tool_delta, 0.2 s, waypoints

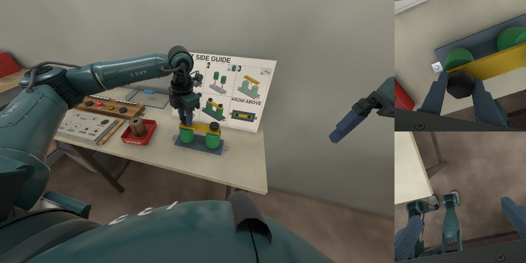R 351 215 177, 0 100 -1, 96 0 -27, 110. L -44 342 390, 1 100 0, 64 0 -77, 34. Base. Head 16 46. Camera 462, 0 72 69, 100 0 0

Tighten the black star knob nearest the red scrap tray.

R500500500 L500500500500500555467 B500500500 E499500
